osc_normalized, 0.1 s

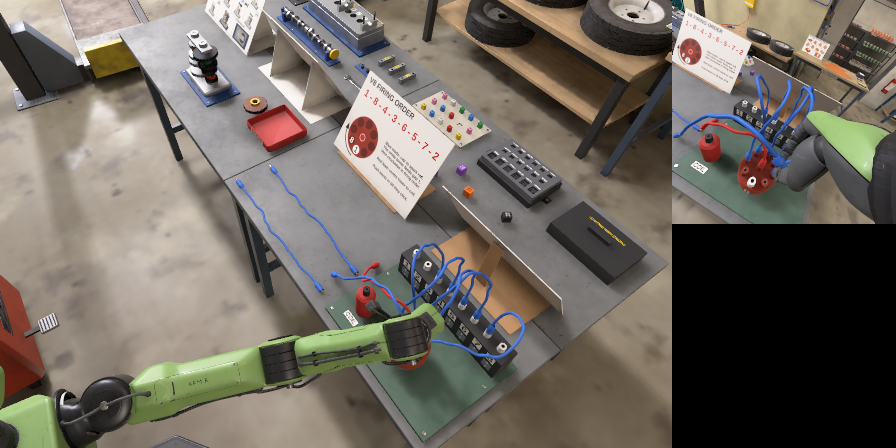R -50 -776 1118, 17 10 -98, 21 -97 -7, 4, tips 16 33 123, 16 59 125, 7 45 62, -11 43 55. Base. Camera -366 -439 2113, 52 -26 -81, -44 -90 0

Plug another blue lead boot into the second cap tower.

[0.000, 0.000, 0.000, 0.000, 0.000, 0.000, 1.00, 0.000, 0.000, 0.000, 0.000, 0.000, 0.000, 0.000, 0.000, 0.000, 0.000, 0.000, 0.000, 0.085, 0.000, -0.020]
